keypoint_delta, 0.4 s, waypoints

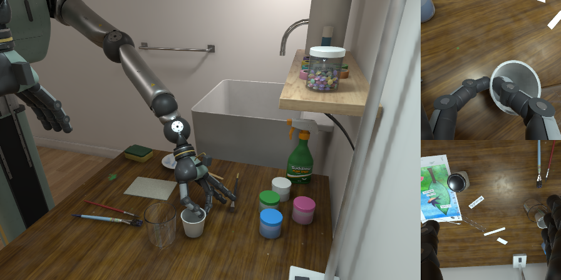R -318 211 431, 0 100 0, 31 0 95, 126, tips 0 -75 145, 23 74 147, 0 74 147, -23 74 147. L -29 512 604, 30 75 -59, -78 -16 -60, 0, tips 0 9 144, 23 -95 135, 0 -7 146, -23 -95 135. Camera 567, -1 45 89, 100 1 0

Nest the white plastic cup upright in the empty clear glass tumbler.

R500500500500500500500500500 L499487500496499497503501502t500491496i500508505m500515493r500508505
